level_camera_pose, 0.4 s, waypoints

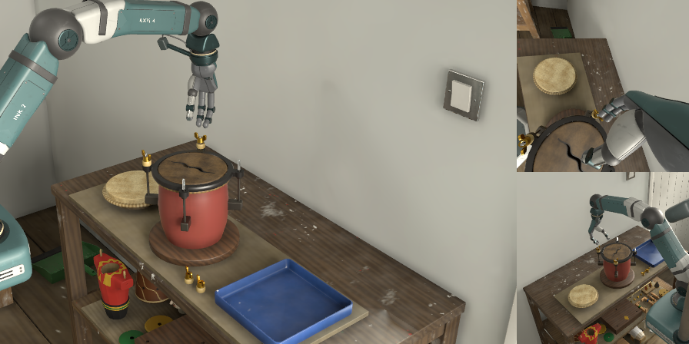R -132 726 1624, -16 83 -53, 30 55 78, 65, tips 15 8 125, 24 87 126, 6 88 126. Base. Camera 1029, 1 47 88, 100 -2 0
R467681656484583447530555578065t500500500i500500500m500500500 B500500500

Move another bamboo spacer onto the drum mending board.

R468684658487592463548538579041t500509500i500488500m500487500
